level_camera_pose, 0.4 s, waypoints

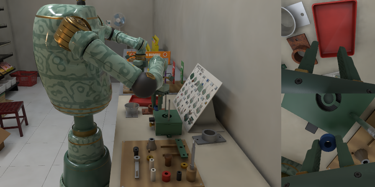R 80 468 1098, 0 100 0, 73 0 -68, 27. L 0 431 1464, 1 100 0, 45 0 89, 36. Base. Camera 1431, 0 34 94, 100 0 0
R520617525500600500573500432027 L500608616501600500545500589036 B500500500

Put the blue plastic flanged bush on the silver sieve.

R534612534500600501573500432000
